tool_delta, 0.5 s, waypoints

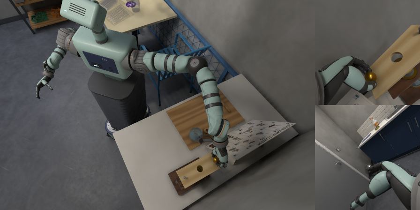R -682 918 574, 48 10 -87, -85 28 -44, 81, tips 13 -10 103, 18 89 104, 3 90 105. L 296 812 156, 0 100 2, -47 -1 88, 25, tips 14 -21 104, 21 -59 105, 5 -58 105. Base. Camera 1115, 2 88 48, 100 -3 0

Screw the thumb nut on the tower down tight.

R500499501 L497497501501501399501t499501501i499502500m500502500 B500500500
